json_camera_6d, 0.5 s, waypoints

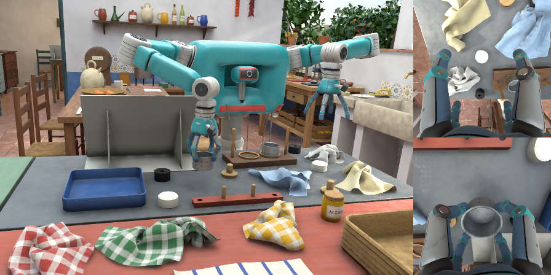R -11 57 1123, -4 96 27, -85 -17 49, 62, tips 0 -38 123, 38 0 123, 0 37 123, -37 0 123. L 431 -86 1272, -4 96 27, -51 21 -83, 126, tips 0 73 123, 73 0 123, 0 -73 123, -73 0 123. Base. Camera 452, 4 -96 -26
{"right": {"position": [-0.011, 0.057, 1.123], "rotation": [-0.519, 0.208, -0.829, -0.854, -0.175, 0.490], "gripper": 0.062, "thumb": [0.000, -0.038, 0.123], "index": [0.038, 0.000, 0.123], "middle": [0.000, 0.037, 0.123], "ring": [-0.037, 0.000, 0.123]}, "left": {"position": [0.431, -0.086, 1.272], "rotation": [0.858, 0.166, -0.487, -0.513, 0.212, -0.832], "gripper": 0.126, "thumb": [0.000, 0.073, 0.123], "index": [0.073, 0.000, 0.123], "middle": [0.000, -0.073, 0.123], "ring": [-0.073, 0.000, 0.123]}, "base": [0.000, 0.000, 0.000]}

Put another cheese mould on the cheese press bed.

{"right": {"position": [0.146, -0.002, 1.241], "rotation": [-0.518, 0.211, -0.829, -0.854, -0.178, 0.488], "gripper": 0.047, "thumb": [0.000, -0.027, 0.120], "index": [0.021, 0.000, 0.119], "middle": [0.000, 0.020, 0.118], "ring": [-0.020, 0.000, 0.119]}, "left": {"position": [0.431, -0.086, 1.272], "rotation": [0.858, 0.166, -0.487, -0.513, 0.211, -0.832], "gripper": 0.126, "thumb": [0.000, 0.073, 0.123], "index": [0.073, 0.000, 0.123], "middle": [0.000, -0.073, 0.123], "ring": [-0.073, 0.000, 0.123]}, "base": [0.000, 0.000, 0.000]}
